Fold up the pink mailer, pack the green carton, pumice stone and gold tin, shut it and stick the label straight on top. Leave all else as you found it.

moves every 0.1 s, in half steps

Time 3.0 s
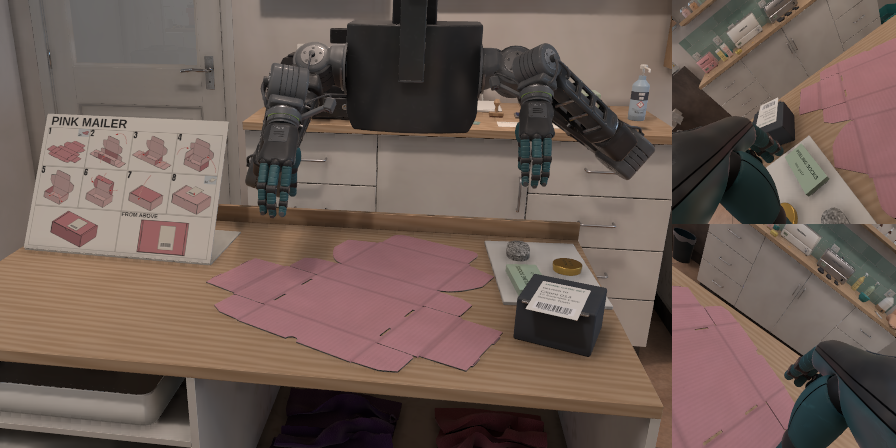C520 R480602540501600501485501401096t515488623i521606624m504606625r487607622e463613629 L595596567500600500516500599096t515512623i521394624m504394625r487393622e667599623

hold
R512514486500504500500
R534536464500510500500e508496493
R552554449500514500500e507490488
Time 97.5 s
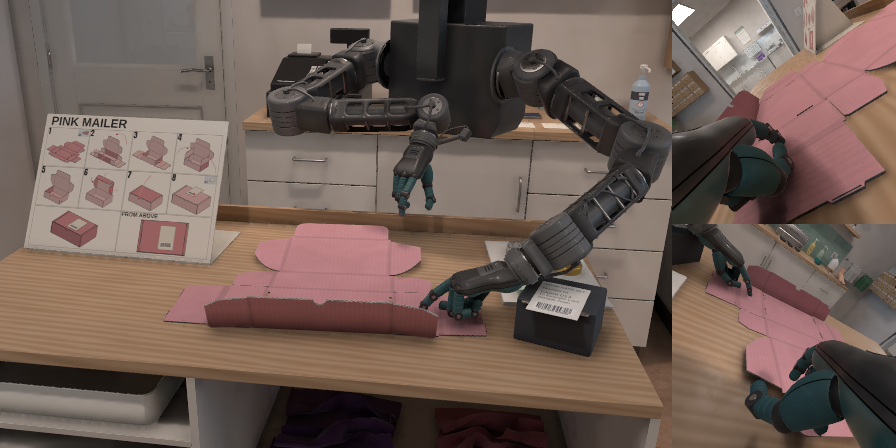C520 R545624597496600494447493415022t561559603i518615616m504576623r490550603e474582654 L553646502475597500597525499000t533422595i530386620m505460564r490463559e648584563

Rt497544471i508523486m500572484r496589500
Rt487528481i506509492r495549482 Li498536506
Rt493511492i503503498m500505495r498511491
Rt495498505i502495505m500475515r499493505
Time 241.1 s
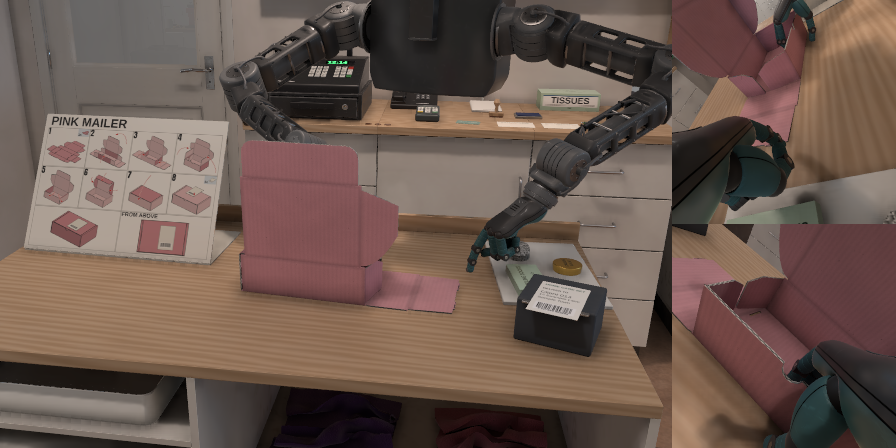C520 R491638560501600500501500400040t515520624i521574626m504575625r488574622e445568662 L581635543505600501596495527000t533422594i528390622m506460564r490462559e674551590

R501498510i500493500r500495500 L501514487498502512500
R500488509508504502500t500503500i500492499m500495500r500494500 L498512487495502513500
R498478503t500503500i500493499m500495500r500495500 L499512486497502514500
R499474497504504500500t500503500i500494500m500495500r500494500 L498512483497502514500
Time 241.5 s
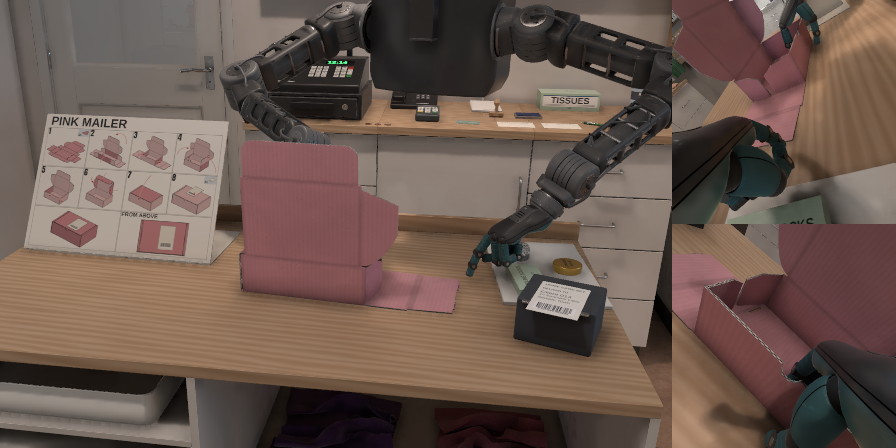C520 R491636562499600505498505400027t515525624i521567625m504567625r488566622e445567661 L581638540495600499597505525000t533422594i528390622m506460564r490462559e674552591

R499484497t500503500m500495500r500494500 L498512483498502512500
Rt500503500i500495500m500495500r500494500 L497514485496502511500
Rt500504500i500494500m500495500r500494500 L498512487496502511500
R500500500t500504500i500494500m500495500r500494500 L500514488496502511500e495508497
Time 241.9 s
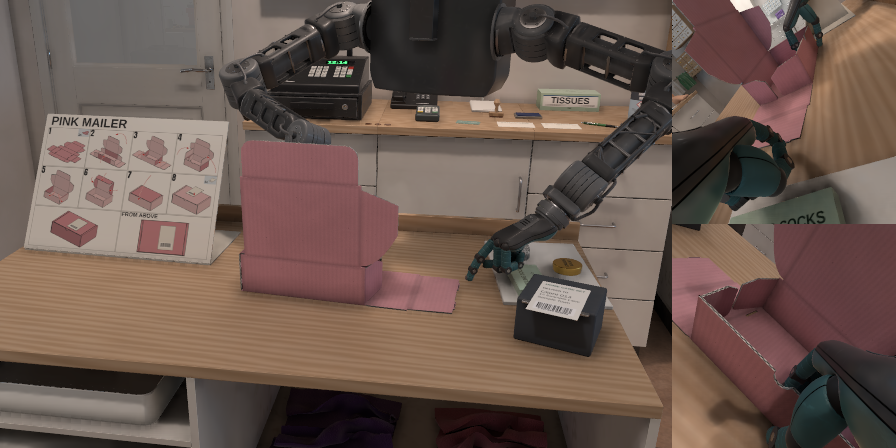C520 R491634561500600506497506400017t515528624i521560626m504561625r488558622e445566660 L580640536486599497596514524000t533422594i528390622m506460564r490462559e673555591

Rt500504500i500498500m500495500r500494500 L500514491
Rt500504500i500501499m500495499r500494500 L500512496
Rt500504500m500495499
Rt499504500i500501500m500495500
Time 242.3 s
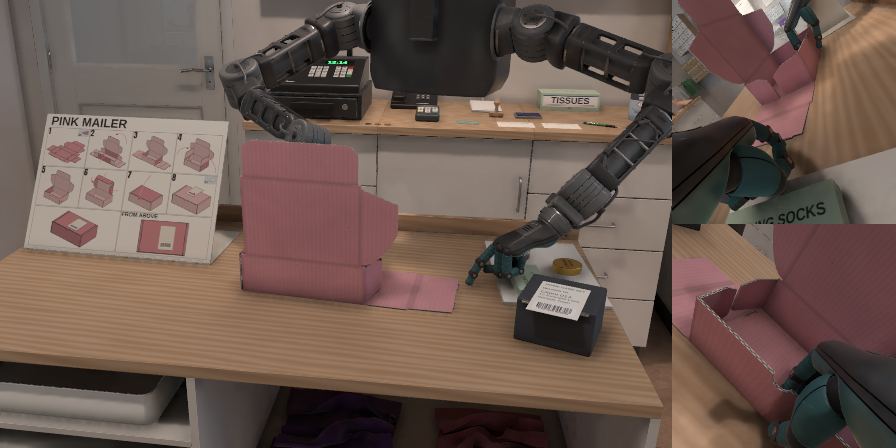C520 R491634561500600506497506400009t516533624i521559625m504554625r488551622e445566660 L580642535483599496596517523000t533422594i528390622m506460564r490462559e672555590

Rt499505500i500501500
Rt500505500m500497500
Rt500505500m500499500
Rt500501499
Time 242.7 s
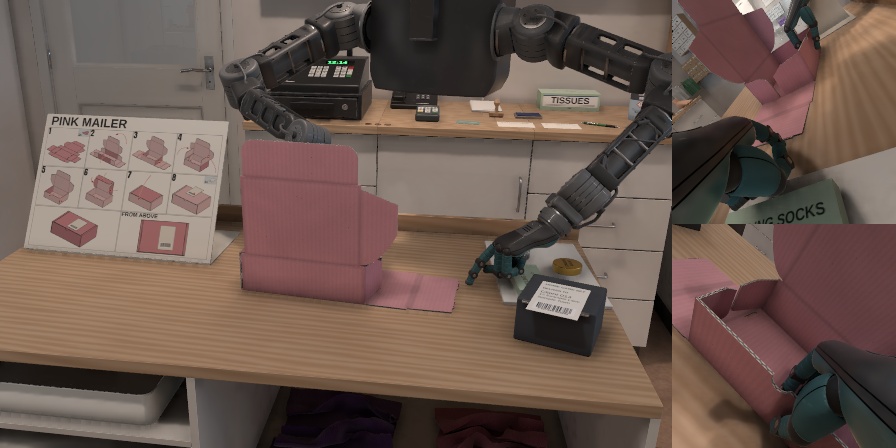C520 R491634561500600506497506400003t515538625i521560625m504552626r488551622e445566660 L580642535483599496596517523000t533422594i528390622m506460564r490462559e672555590

R500496500t501513495i499493498m500496498
R500488500t503525489i499486495m500492496
R500480500t504531484i499483493m501489494
R500478500m501488493
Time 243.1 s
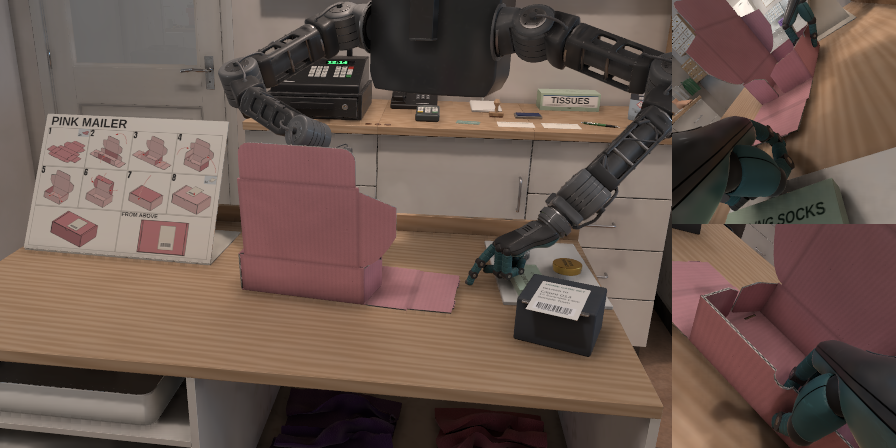C520 R491631561499600506497506400000t516542623i521556624m504552626r488551622e445565661 L580642535483599496596517523000t533422594i528390622m506460564r490462559e672555590

R500480500i499485493m501487492
R500482500 L500502500
R500486500t503528486m502487493
R500490500
